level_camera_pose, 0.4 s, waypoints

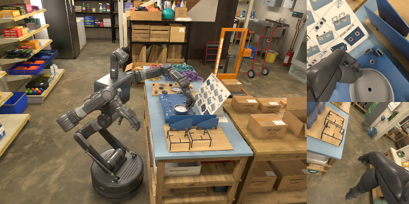R -118 720 1003, 0 100 0, 97 0 -26, 96, tips 15 -12 123, 21 106 124, 4 106 125, -13 107 122, -28 104 102. L 308 876 1477, -26 97 -2, -96 -26 -7, 0, tips 16 -42 124, 21 -53 126, 4 -53 124, -12 -48 121, -28 -50 109. Base. Camera 962, 2 49 87, 100 -3 0
R471680501500600500597500474096t500500500i500500500m500500500r500500500l500500500 L577719619474597498404474493000t500500500i500500500m500500500r500500500l500500500 B500500500

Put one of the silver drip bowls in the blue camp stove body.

L577719620474597498404474492000t503467482i497525487m501508496r501503499
